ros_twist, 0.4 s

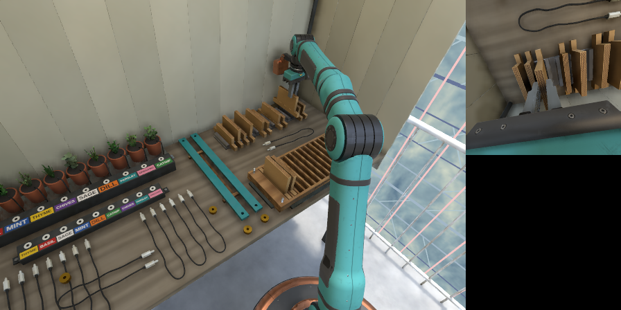R 877 -261 136, 0 0 -100, -23 97 0, 13. Base. Camera -26 397 805, 66 -27 -70, -36 -93 3

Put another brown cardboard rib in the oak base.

twist: {linear: {x: -0.098, y: -0.020, z: 0.153}, angular: {x: 0.00, y: 0.00, z: 0.00}}
gripper: {position: 0.010}
cmd_vel: {linear: {x: 0.000, y: 0.000}, angular: {z: 0.000}}
